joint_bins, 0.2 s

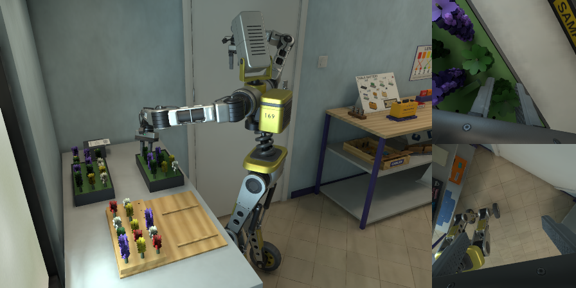R joints 10 129 17 104 -45 103 -158, 297 -358 475, 0 0 -100, 0 -100 0, 110. L joints 83 35 -99 77 77 -88 140, 516 253 111, -2 26 -96, 100 10 0, 30. Torso joints 458. Base. Camera -467 1410 839, 41 -81 -41, -89 -45 0

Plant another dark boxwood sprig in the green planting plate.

128 128 128 128 128 128 128 255 128 128 128 128 128 128 128 103 128 128 128 128
